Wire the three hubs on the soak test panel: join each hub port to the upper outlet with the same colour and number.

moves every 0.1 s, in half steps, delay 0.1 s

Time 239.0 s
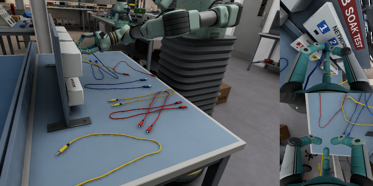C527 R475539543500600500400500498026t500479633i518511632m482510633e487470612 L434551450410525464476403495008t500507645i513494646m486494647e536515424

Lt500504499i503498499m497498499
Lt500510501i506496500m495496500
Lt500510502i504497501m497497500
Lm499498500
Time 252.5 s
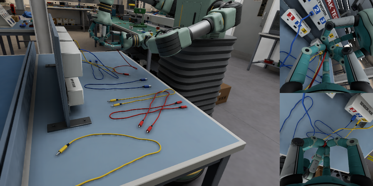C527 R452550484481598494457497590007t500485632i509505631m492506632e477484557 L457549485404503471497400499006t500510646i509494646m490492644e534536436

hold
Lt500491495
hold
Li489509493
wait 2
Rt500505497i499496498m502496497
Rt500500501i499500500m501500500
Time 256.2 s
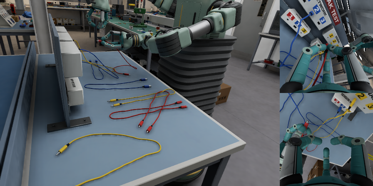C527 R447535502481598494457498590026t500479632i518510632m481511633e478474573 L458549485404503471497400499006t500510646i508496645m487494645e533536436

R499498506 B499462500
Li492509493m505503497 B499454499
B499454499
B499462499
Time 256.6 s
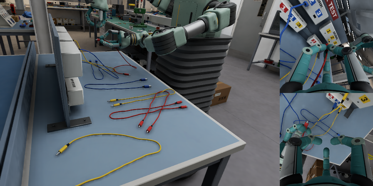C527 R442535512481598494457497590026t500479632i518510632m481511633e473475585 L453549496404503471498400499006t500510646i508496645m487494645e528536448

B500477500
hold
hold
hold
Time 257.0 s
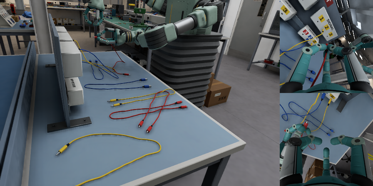C527 R436535525482598493458498591026t500479632i518510632m481511633e468474594 L447549509404503471497400500005t500510646i508497645m488493645e524536457

hold
hold
hold
hold
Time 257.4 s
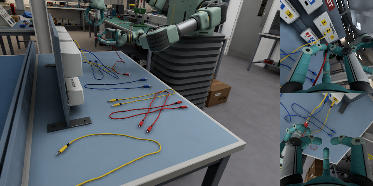C527 R438535522481598494458497591026t500479632i518510632m481511633e469474594 L449549505404503471498400499005t500510646i508497645m488493645e524536457

Lt501490494i491507494
hold
hold
hold
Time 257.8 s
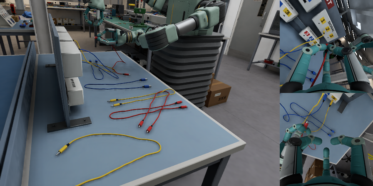C527 R437535523481598494458498591026t500479632i518510632m481511633e469474594 L448549507404503471497400499005t500509645i508497645m488493645e524536458

hold
hold
R506498507498514499500
R509498515495532496500 L505500498
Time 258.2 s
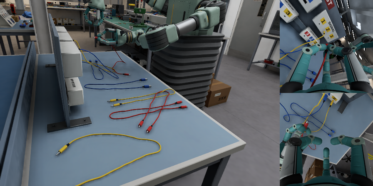C527 R437535523481598494458498591026t500479632i518510632m481511633e469474594 L448549506404503471497400499005t500509645i508497645m488493645e524536458

R515500526490558493500 L509510493502498496500
R516500538487580490500 L514528487503494493500
R520502545485594489500 L515560476506490487500
R521500548485600489500 L506588466506490485500
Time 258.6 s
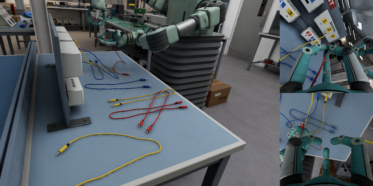C527 R439536527483598494485503599026t500479632i518510632m481511633e468475598 L449551505405505470496400498005t500509645i508497645m488493645e525537457

R521502548487600490500 L479604458506492487500e509518499
R521502546490602489500 L449604456e494498508
R521502546490602489500 L427590458t501491495m505505497
R519502547490602489500 L420572459t501490495m506506497
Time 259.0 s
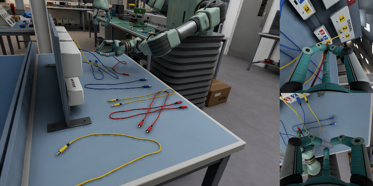C527 R442536536486599495545510589026t500479632i518510632m481511633e468478607 L446568499407513465489401495005t500509645i508497645m488493645e527542457

R519500547491602492500 L424550465t501489494i489508493m508507496
R521502548491602490500 L434532467t501487493i488509492m510508494
R523500547493602491500 L446518474t501487492i487510491m511508493
R521502546493602491500 L457510477t500488494i484508490m514507492
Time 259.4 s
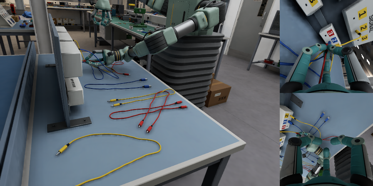C527 R445537544490599497589510545026t500479632i518510632m481511633e468481614 L432579492407513465489401495005t500509645i508497645m488494645e524540462

R522500544495602491500 L471506486t500492496i489505494m509504495
R521502546495602491500 L483502488
R521502546497602492500 L492500494
R519502547497602492500
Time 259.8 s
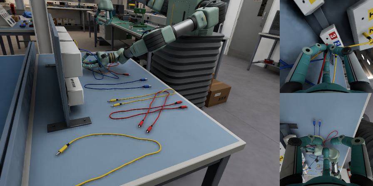C527 R448538552494600498599506484026t500479632i518510632m481511633e469484622 L426581489407513465488401495005t500510646i508496645m488493645e522539464

R520500545499600493500
R520500545499598493500
R518502538501588494500
R516502533500574496500
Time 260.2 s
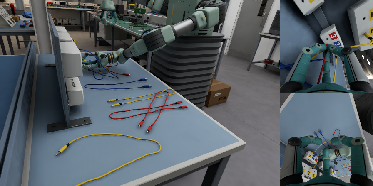C527 R451538561497600499572501430026t500479632i518510632m481511633e471488629 L425582489407513465488401495005t500509646i508496645m488493645e522539465

R512500523502552496500
R509498515501534498500
hold
hold
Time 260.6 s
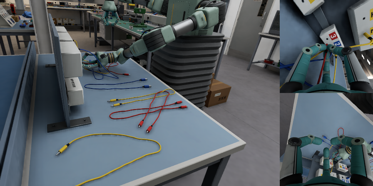C527 R453539566500600500542500409026t500479632i518510632m481511633e472490633 L425582489407513465488401495005t500509646i508496645m488493645e522539465

hold
R503496499500500500500
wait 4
R503498497
hold
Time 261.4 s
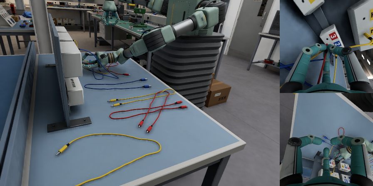C527 R453539566500600499539500408026t500479632i518510632m481511633e472490634 L425582489407513465488401495005t500509646i508496645m488493645e522539465

hold
L495496491499498502500
L487496486e489492515
L481496483
L480496487
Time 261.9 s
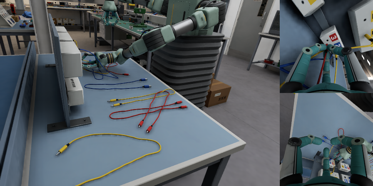C527 R454539566500600499539500408026t500479632i518510632m481511633e472490633 L423582488407512464489401495005t500509646i508496645m488493645e522539465

L483496488
L484496491
L488496493500498500500
L490498493499496502500
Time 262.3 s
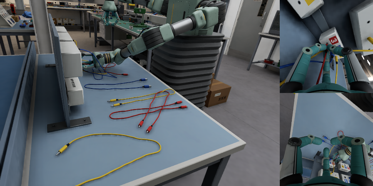C527 R454539566500600499539500408026t500479632i518510632m481511633e472490633 L420581486407512464489401495005t500509646i508496645m488493644e520537467

L493498495498494504500t500490495i488506492m510506494
L493498495498494504500t500489494i486507491m512507493
L494496493499494502500t500488493i485508490m514508492
hold
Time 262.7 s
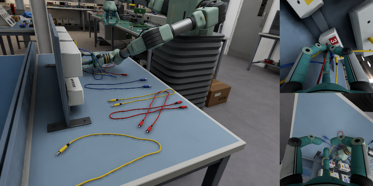C527 R454539566500600499539500408026t500479632i518510632m481511633e472490633 L419581486408511462490401495005t500509645i507496645m488493644e520539469

L496498494t500488494
L498498495
hold
hold
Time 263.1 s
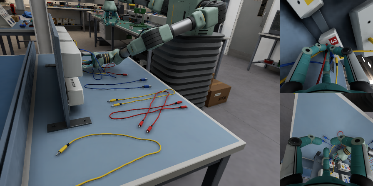C527 R454539566500600499539500408026t500479632i518510632m481511633e472490633 L419581486409511461490401495004t500509645i507496645m488493644e520539470

L493498491
L490496489
L483496484
L479496482
L478496480
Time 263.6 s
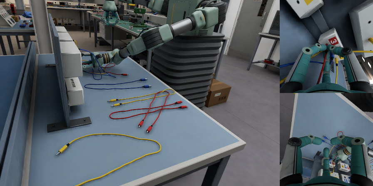C527 R454539566500600499539500408026t500479632i518510632m481511633e472490633 L418581486408511461490401495004t500509645i507496644m488493644e519539470

L481498483
hold
hold
hold
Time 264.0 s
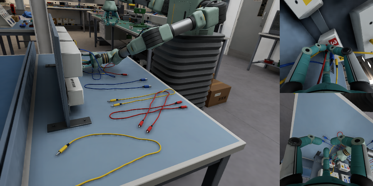C527 R454539566500600499539500408026t500479632i518510632m481511633e472491633 L417581485408511461490401495004t500508645i507496644m488493644e519539471

L491498490
L499498493
L503500497
L506500501
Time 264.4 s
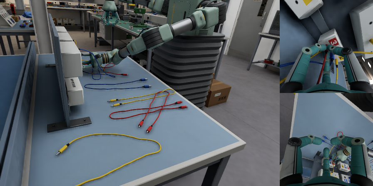C527 R454539566500600499539500408026t500479632i518510632m481511633e472491633 L418581485408511461490401495004t500509645i507496644m488493644e519539471

L506500501
hold
hold
hold
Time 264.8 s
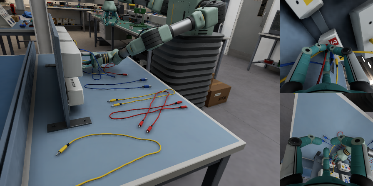C527 R453539566500600500539500408026t500479632i518510632m481511633e472491633 L418581485409510461491401496005t500509646i508496645m488494644e519539470

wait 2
Lt500490494i487507492m512506493
Lt500499498i496501497m505502498
Lt500508500i507495501m497498501
Lt500511501i510493502m494496502
Lt500511501i511493502m493495502
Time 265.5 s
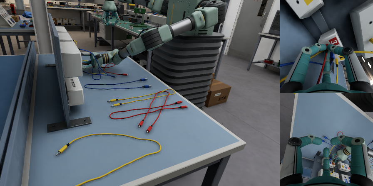C527 R453539566500600499539500408026t500479632i518510632m481511633e472490633 L418582485409511461491401495008t500512645i509496645m487494644e520539470

Lt500506501i506496501m494494502
Lt500501500m495494502
Lm496494502
L504498500t500499500m496495502
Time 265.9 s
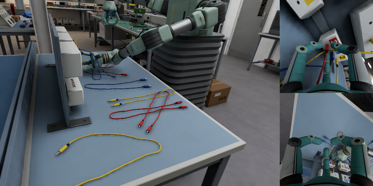C527 R454539566500600499539500408026t500479632i518510632m481511633e472490633 L418582485409511461491401495026t500522646i518489646m482491646e520539470

L508498501m497495502
L514498504
L517496507
L529494513
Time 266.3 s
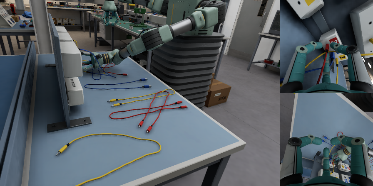C527 R453539566500600499539500408026t500479632i518510632m481511633e472490633 L419582485409511461490401495027t500521646i518489646m480488647e520539470

L546488520m499499500
L566470528500502500500e512498466
R505496498 L578438531499504502500m500501500e514486452
L585412521499506502500m502502499e519474436
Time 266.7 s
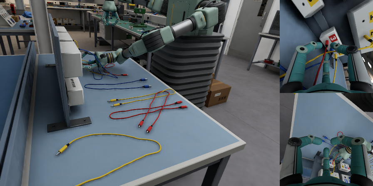C527 R453539566500600499539500408026t500479632i518510632m481511633e472490634 L425580489409511461490401495028t500521646i518489646m480487648e522540466

L590402499499506502500m502503499e529470423
L594406469500506500500e541466409
L593416440500506500500e553458397
L593426420499506502500e564454392
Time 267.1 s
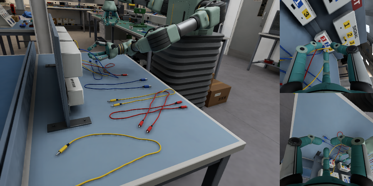C527 R454539566500600499539499408026t500479632i518510632m481511633e472490633 L441565490407511464490401496027t500521646i518489646m481489647e527536453

L592432413499506502500
L592434413
L591434415500504500500
L583440423500504500500e586442417
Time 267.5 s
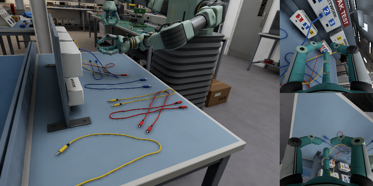C527 R454539566500600499539500408026t500479632i518510632m481511633e472490633 L456553476406511468490401496026t500521646i518489646m481489647e540528434

L570448432499506502500e579442434
L554462451
L537474466
L521484481
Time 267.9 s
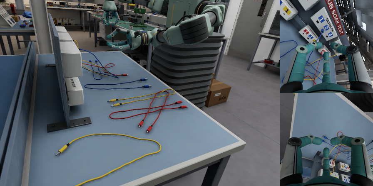C527 R454539566500600499539500408026t500479632i518510632m481511633e472490634 L469544464405510471491401497026t500521646i518489646m481489647e554518421

L510490491498500499500
hold
hold
hold
